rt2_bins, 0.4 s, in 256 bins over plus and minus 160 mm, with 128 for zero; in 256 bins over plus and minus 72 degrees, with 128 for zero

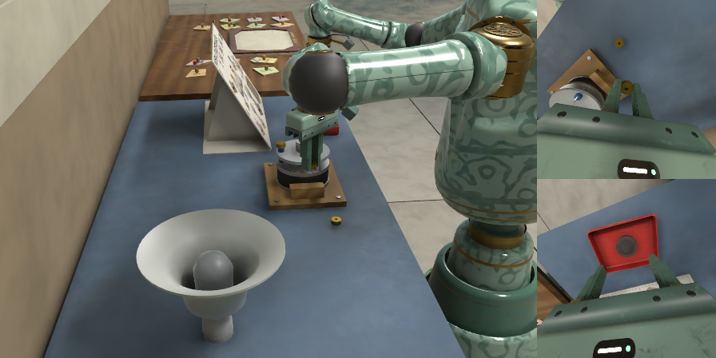R 536 -340 125, 0 0 -100, -35 94 0, 75. L 396 183 147, 0 0 -100, 42 91 0, 19. Base. Camera 86 1215 688, 32 -82 -47, -93 -36 -1

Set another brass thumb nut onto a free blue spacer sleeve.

0 128 128 128 128 128 128 81 136 85 141 128 129 210 254 128 128 128
